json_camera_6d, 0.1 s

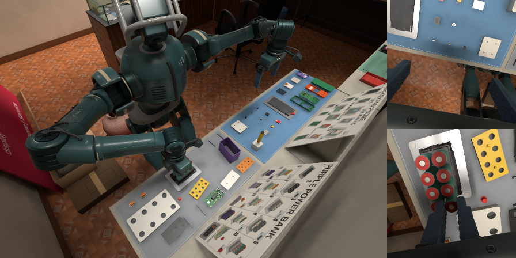R -59 156 740, 0 60 80, 66 60 -45, 16. L 309 -218 851, 0 61 79, -75 52 -40, 110. Base. Camera 778, 0 -61 -79
{"right": {"position": [-0.059, 0.156, 0.740], "rotation": [0.753, -0.526, 0.395, 0.658, 0.604, -0.451], "gripper": 0.016}, "left": {"position": [0.309, -0.218, 0.851], "rotation": [0.659, 0.597, -0.458, -0.752, 0.524, -0.400], "gripper": 0.110}, "base": [0.000, 0.000, 0.000]}

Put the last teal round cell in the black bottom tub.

{"right": {"position": [-0.059, 0.156, 0.740], "rotation": [0.753, -0.526, 0.395, 0.658, 0.603, -0.451], "gripper": 0.008}, "left": {"position": [0.309, -0.218, 0.851], "rotation": [0.659, 0.597, -0.458, -0.752, 0.524, -0.400], "gripper": 0.110}, "base": [0.000, 0.000, 0.000]}
